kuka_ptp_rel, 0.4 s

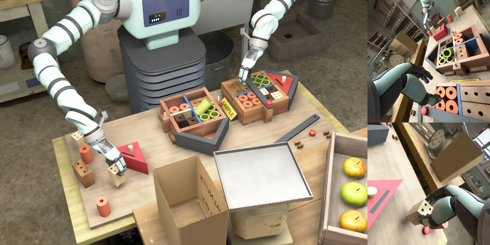R joints 65 73 -67 76 111 -47 -1, 603 -374 110, 1 0 -100, 90 44 0, 32, tips 13 17 104, 20 62 105, 6 62 105. L joints 88 79 -85 122 95 -45 28, 456 160 179, 0 -1 -100, -63 78 0, 39, tips 13 -13 105, 20 -65 105, 5 -65 105. Torso joints 248. Base. Camera 1480 -458 1107, -68 25 -69, 38 93 -4

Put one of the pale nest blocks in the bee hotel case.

R: PTP_REL {A1 9.94, A2 5.11, A3 -7.10, A4 21.34, A5 -21.77, A6 -3.32, A7 38.64}
R: GRIP(17.4)
L: PTP_REL {A1 0.00, A2 -0.15, A3 -0.02, A4 -0.18, A5 0.06, A6 -0.02, A7 -0.06}
L: GRIP(39.1)
